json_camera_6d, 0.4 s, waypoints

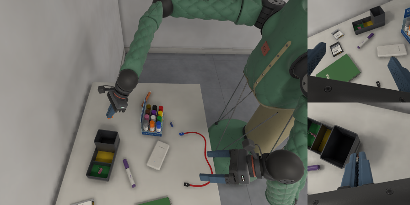R -206 57 913, -47 71 52, -45 -70 55, 3. L 174 201 635, -87 13 48, 41 -35 84, 110. Base. Camera 917, 0 -63 -78
{"right": {"position": [-0.206, 0.057, 0.913], "rotation": [-0.755, -0.028, -0.655, -0.452, -0.700, 0.552], "gripper": 0.003}, "left": {"position": [0.174, 0.201, 0.635], "rotation": [-0.279, -0.928, -0.245, 0.413, -0.347, 0.842], "gripper": 0.110}, "base": [0.000, 0.000, 0.000]}

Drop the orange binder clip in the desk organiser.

{"right": {"position": [-0.201, 0.100, 0.837], "rotation": [-0.827, -0.192, -0.529, -0.203, -0.775, 0.599], "gripper": 0.000}, "left": {"position": [0.174, 0.201, 0.636], "rotation": [-0.279, -0.929, -0.244, 0.413, -0.345, 0.843], "gripper": 0.110}, "base": [0.000, 0.000, 0.000]}
